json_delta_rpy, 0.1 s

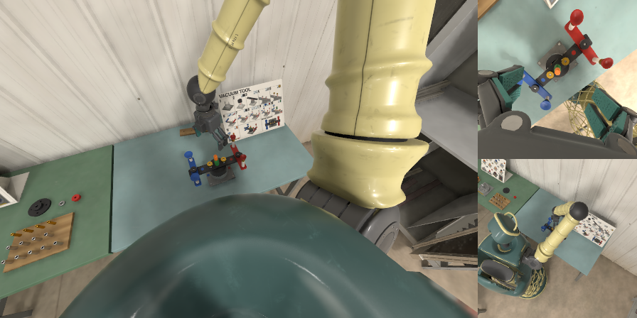R 542 -182 287, 0 1 -100, -94 -35 0, 112. Base. Head -33 57. Camera 109 -39 809, 46 -30 -84, -54 -84 0

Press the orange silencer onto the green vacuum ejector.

{"done": true}
